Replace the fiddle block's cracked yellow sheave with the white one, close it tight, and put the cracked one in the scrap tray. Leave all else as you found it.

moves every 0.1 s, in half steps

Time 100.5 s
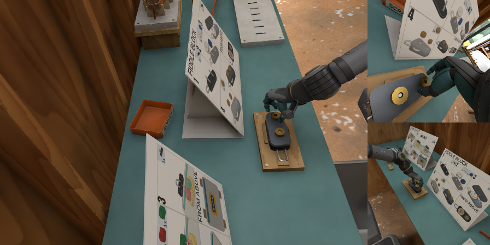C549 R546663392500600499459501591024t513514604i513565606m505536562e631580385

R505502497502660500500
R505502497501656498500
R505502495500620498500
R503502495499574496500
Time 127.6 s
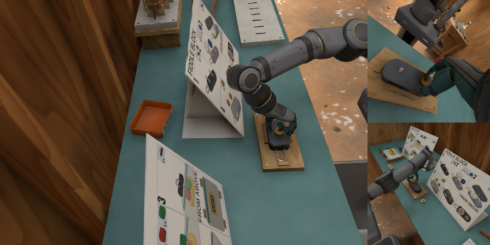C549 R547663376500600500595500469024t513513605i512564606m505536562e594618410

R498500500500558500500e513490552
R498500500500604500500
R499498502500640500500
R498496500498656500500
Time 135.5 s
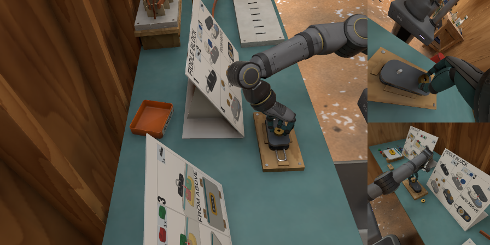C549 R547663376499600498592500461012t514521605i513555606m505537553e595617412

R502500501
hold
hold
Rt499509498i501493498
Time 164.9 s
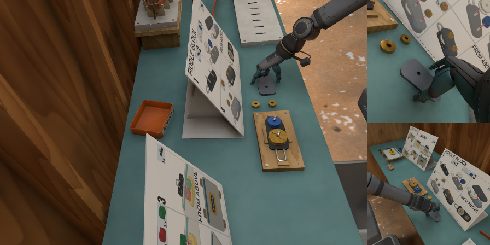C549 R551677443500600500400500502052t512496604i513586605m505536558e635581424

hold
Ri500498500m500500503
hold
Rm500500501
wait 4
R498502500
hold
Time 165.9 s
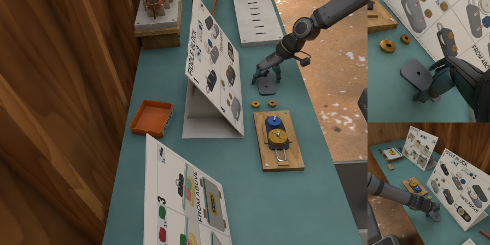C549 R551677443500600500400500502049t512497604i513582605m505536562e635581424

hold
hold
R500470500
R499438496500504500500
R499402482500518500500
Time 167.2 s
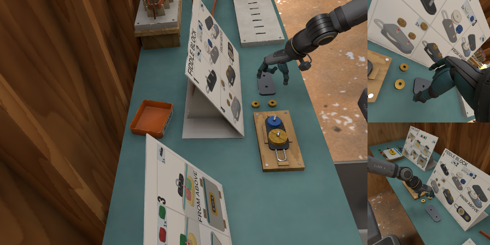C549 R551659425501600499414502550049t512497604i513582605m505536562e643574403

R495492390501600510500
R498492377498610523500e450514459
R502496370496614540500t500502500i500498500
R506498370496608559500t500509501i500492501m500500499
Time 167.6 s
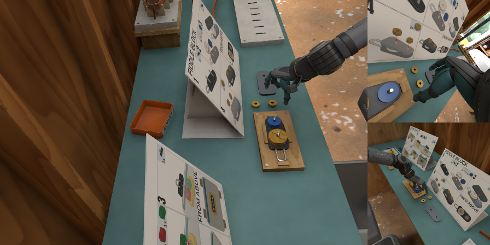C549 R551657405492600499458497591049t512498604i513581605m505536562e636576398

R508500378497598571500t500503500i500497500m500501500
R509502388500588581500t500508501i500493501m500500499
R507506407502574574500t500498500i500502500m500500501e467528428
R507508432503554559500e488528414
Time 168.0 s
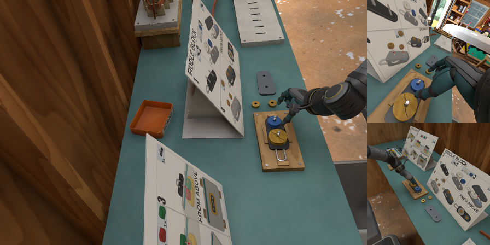C549 R551657387457589512510492599039t512504605i513575606m505537562e630579389

R505512455502538541500i500503499e516528393
R502504468502526531500e540532380
R501498471501522527500e550538380
R499492471503520526500e550546388
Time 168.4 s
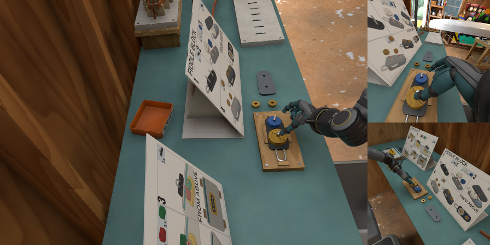C549 R551659381443579522530494595044t512501605i513578605m505536563e633584372

R499492471503520526500e546554397
R499502471503520526500e541566401
R499510471503520526500e535572409
R498510478501514520500e524558434
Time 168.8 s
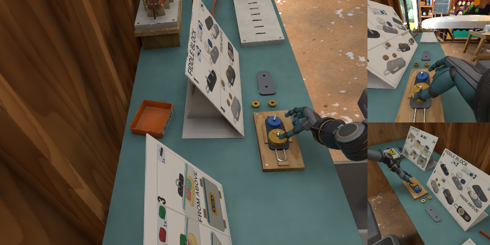C549 R551659377436570530540498591044t513500605i513578605m505536563e640593356

Re513536464
hold
hold
hold
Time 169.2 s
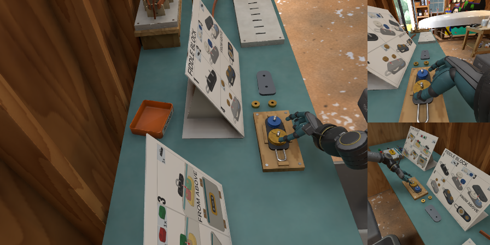C549 R551659375433567532544500590044t513500605i513578605m505536563e642598351

hold
hold
hold
R499500504
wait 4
R491524506e496524483
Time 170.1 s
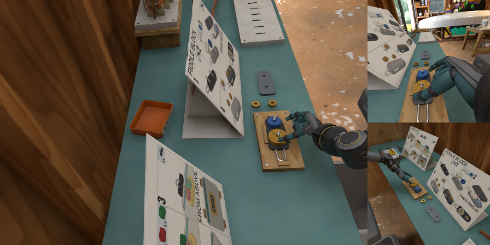C549 R551659375433567532544500590044t513500605i513578605m505536563e642598351

R484548508e490546468
R480562511e490562459
R484558508e491558465
R489540507e496542476
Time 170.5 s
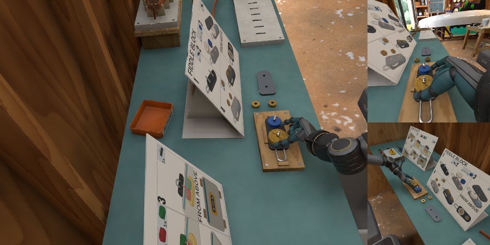C549 R548667376433567533544500590044t513500605i513578605m505536563e640605346

hold
hold
Rt500501499i500496500
Rt500503499i500494500
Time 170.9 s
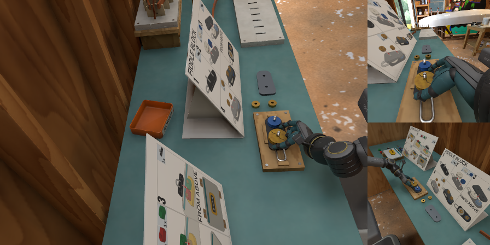C549 R548670377433567532544500590044t513501605i513577605m505536563e640608345

Rt500504500i500494500
Rt500505500i500494500
Rt500505500i500494500
Rt500504500i500494500
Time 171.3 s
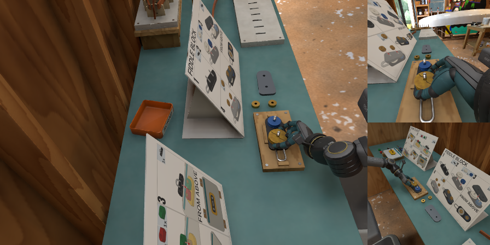C549 R548670377433567532544500590035t513506604i513570605m505536563e640608345

Rt500504500i500495500
Rt500499500i500499500
Rt500504500i500496500m500500499
Rt501508500i501491500m500500497
R500498500t501511500i501488499
R500490502m500500497
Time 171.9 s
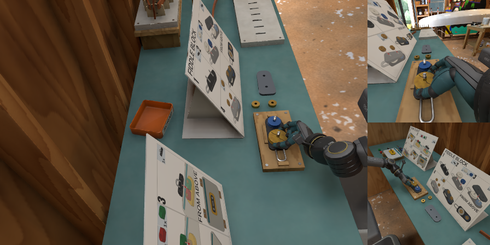C549 R548670377433567532544500590031t513508604i513567605m505537561e640608345

R499480502t501512499i501488498m500500497e508498498
R499472502e510498498
R499470502m500500497e512500497
R500468502e512500497
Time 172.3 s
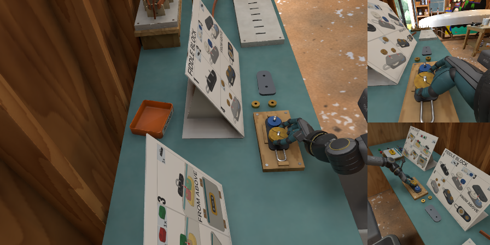C549 R548667377433567532544500590031t513509605i513567605m505537557e641608345

R500468502e512498499
R499464502t500512499m500500498e512498499
R499464502e510498499
R499472502
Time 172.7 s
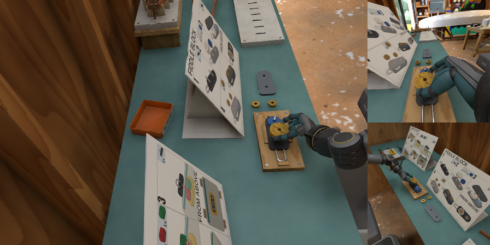C549 R548661377433567532544500590031t513508605i513567605m505537555e643607345

Rm500501498
hold
hold
hold
R509490520500496500500e520494499
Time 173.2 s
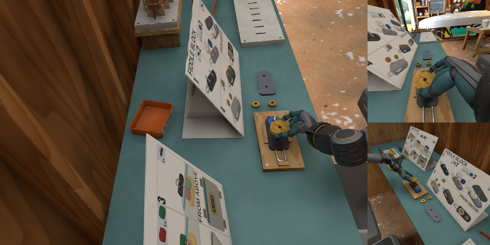C549 R548659377433567532544500590031t512508605i513567605m505538553e644607344

R521478542500490500500e539488500
R535466563500486500500e558472508
R540462575500482500500
R539466571500484500500
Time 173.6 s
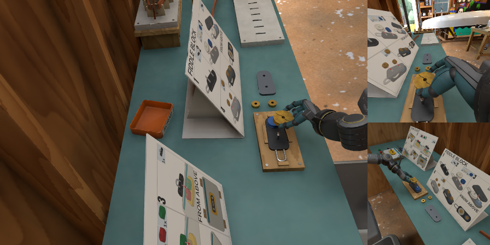C549 R552655384431567528538500593031t512508605i513567605m505538553e651604345

R531474558500488500500
R520484538
R509492520500496500500
hold
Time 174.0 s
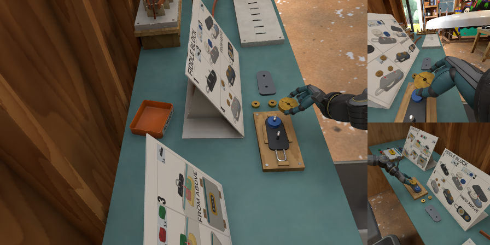C549 R556652391430567524533500594031t512508605i513567605m505538553e656599348

hold
hold
hold
B502502500
B508510500
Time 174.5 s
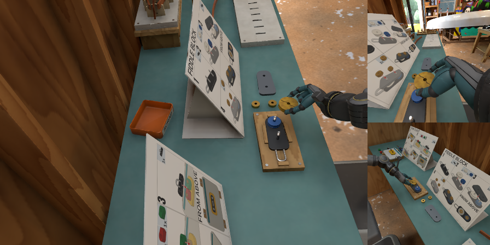C549 R556652391429567524532500595031t512508605i513567605m505538553e656599348

B517520501
B527531501
B534540502
B539547502
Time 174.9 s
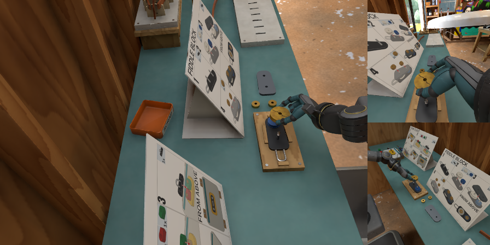C549 R546652380429567523532501595031t512508605i513567605m505538553e647599337

B542550502
B543551501
B542549501
B538545502
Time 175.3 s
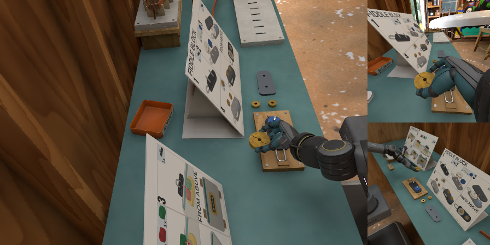C549 R529652360429567523531500595031t512508605i513567605m505538553e630599317

B531537502
B523528501
B514517500
hold
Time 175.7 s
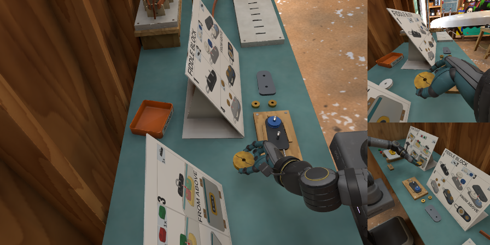C549 R518652347429567523531500595031t512508605i513567605m505538553e620599305

hold
hold
hold
hold
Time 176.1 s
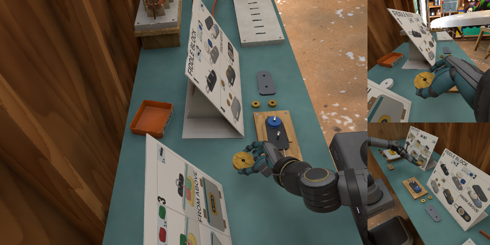C549 R518652347429567523531500595031t512508605i513567605m505538553e619599305

hold
hold
R480504517
R459508535
R434512557
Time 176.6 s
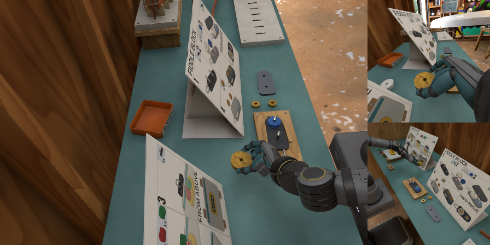C549 R516652349429567523531500595031t512508605i513567605m505538553e617600305

R417514572
R406516580500502500500
R403516583
R403518583
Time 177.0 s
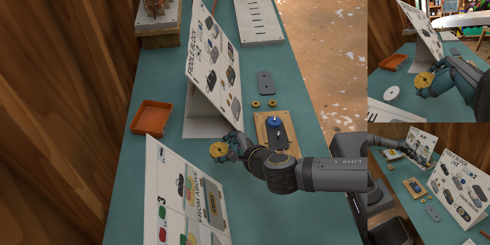C549 R503655360430567524532500595031t512508605i513567605m505538553e602602306

R405516583500500498500
R407516582
R409514582
R410514579
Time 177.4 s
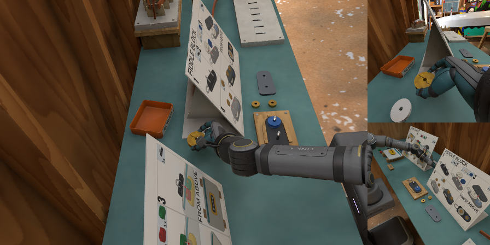C549 R488658372430568524533500594031t512508605i513567605m505538553e585606312

R412514579
R416514578500498498500
R420512577t502512499
R426512576500496498500
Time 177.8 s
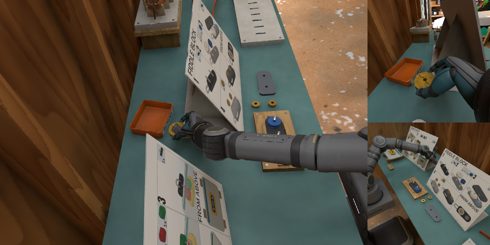C549 R475660384431568524533499595031t512508605i513567605m505538553e571610321

R430510575498494500500
R434510574498494500500
R435508571498494500500
R437508571500494500500
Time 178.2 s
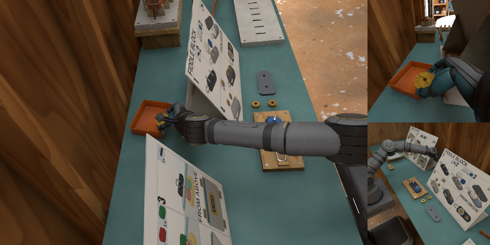C549 R464662396431569522530500595031t514508605i513567605m505538553e562615333

R438508569500492500500
R447508562
R457506552500494500500
R471504534t499512499
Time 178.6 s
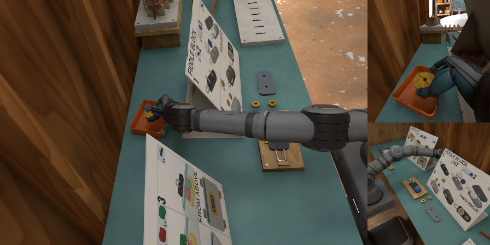C549 R455663405431569520528500596031t514508605i513567605m505538553e556622346

hold
hold
hold
hold
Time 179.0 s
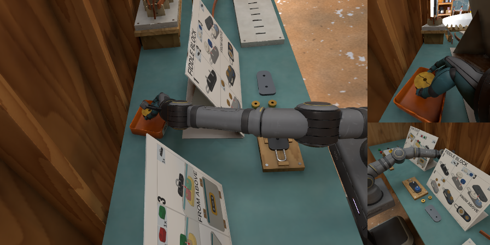C549 R453663408430569519527500596031t512508605i513567605m505538553e555624349

hold
hold
hold
R500498498
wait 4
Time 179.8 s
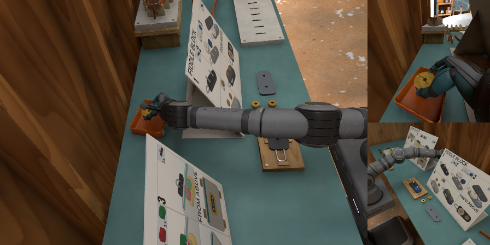C549 R453663407430569519526500596031t512508605i513567605m505538553e555624349

R493514506
R486530510
R484548510
R487554507
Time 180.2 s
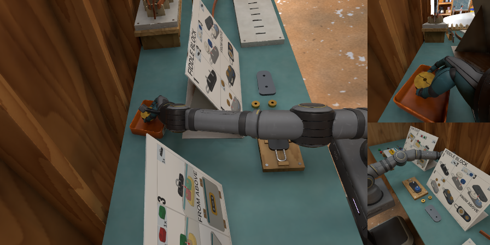C549 R451668408430569519527500596031t512508605i513567605m505538553e554628352

R495552503
R499542502t501509499i501491499
R500528500t500503500i500497500
R500512500t500499500i500501500
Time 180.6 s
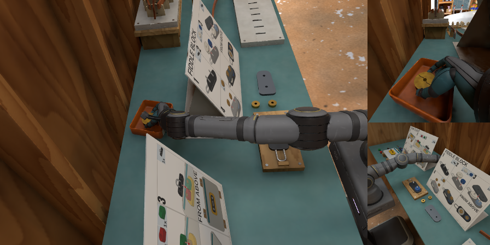C549 R451675408430569519527500596032t512508604i513567605m505538553e553632353

Rt500499500
Rt500498500i500502500
Rt500498500i500502500
Rt500495500i500507500m500500501
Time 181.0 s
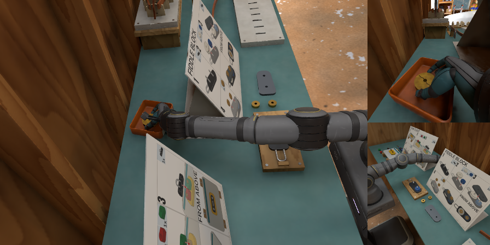C549 R451675408430569519526500596035t512506604i513569605m505538553e553633353

Ri500507500m500499505
Rt500498500m500500505
Rm500500505
Rm500500505
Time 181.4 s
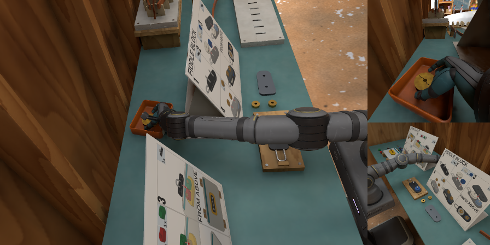C549 R451675408430569519526500596042t512502604i513576605m505537559e553633353

hold
hold
R500478502m500500501
R502458500
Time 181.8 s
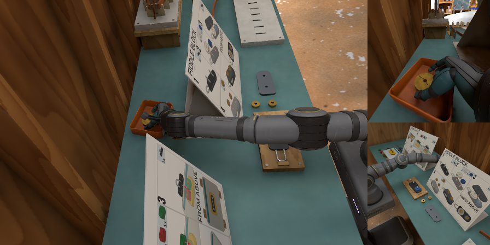C549 R451674409430569519526500596041t512503604i513576605m505537562e553632353

R508438490
R517436475
R533452451500502502500
R548474429
